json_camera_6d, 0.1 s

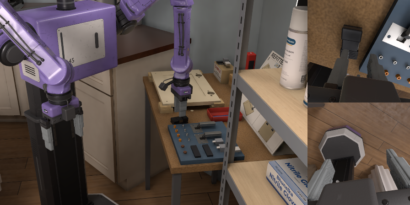R -262 104 1072, -1 90 44, -67 32 -66, 94. L 110 37 1523, 0 90 43, 35 40 -84, 35. Base. Camera 1548, 1 -90 -44
{"right": {"position": [-0.262, 0.104, 1.072], "rotation": [0.738, 0.304, -0.603, -0.675, 0.320, -0.665], "gripper": 0.094}, "left": {"position": [0.110, 0.037, 1.523], "rotation": [0.935, -0.150, 0.321, 0.354, 0.405, -0.843], "gripper": 0.035}, "base": [0.000, 0.000, 0.000]}

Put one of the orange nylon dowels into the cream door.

{"right": {"position": [-0.262, 0.105, 1.071], "rotation": [0.738, 0.304, -0.602, -0.675, 0.322, -0.664], "gripper": 0.094}, "left": {"position": [0.106, 0.047, 1.456], "rotation": [0.965, -0.109, 0.238, 0.262, 0.427, -0.865], "gripper": 0.029}, "base": [0.000, 0.000, -0.001]}
